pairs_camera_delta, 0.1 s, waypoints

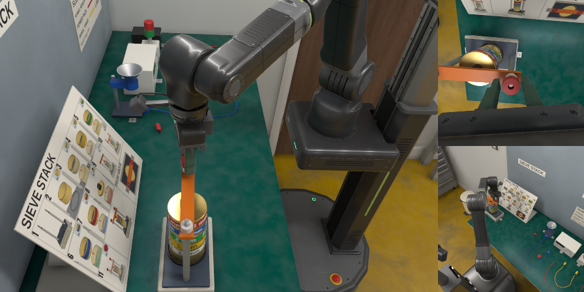R -63 29 754, -6 73 68, -21 -68 71, 37. Base. Camera 1602, 6 -73 -68

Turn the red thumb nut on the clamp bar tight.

position x=+1 y=+0 z=-1 rotation rx=+1.5 ry=-16.6 rz=-15.5 grip=-37 | base forward=+0 left=+0 turn_left=+0.0
